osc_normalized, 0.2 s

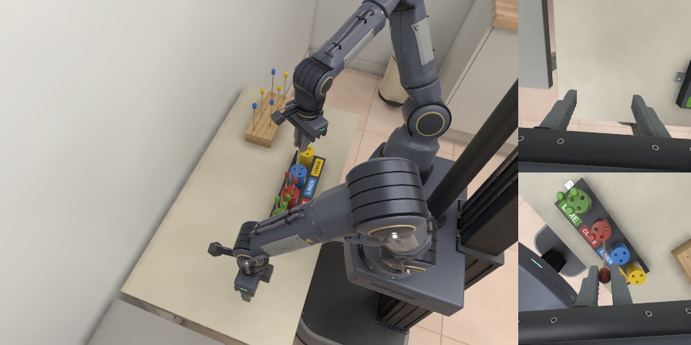R 356 -2 297, 0 0 -100, 84 -54 0, 14. L 360 344 147, 0 0 -100, 0 -100 0, 70. Base. Camera 252 635 1023, 19 -56 -80, -94 -35 2

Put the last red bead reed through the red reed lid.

[-0.014, 0.027, -0.110, -0.011, -0.004, 0.012, 0.82, 0.000, 0.000, 0.000, 0.000, 0.000, 0.000, -0.27, 0.000, 0.000, 0.000]
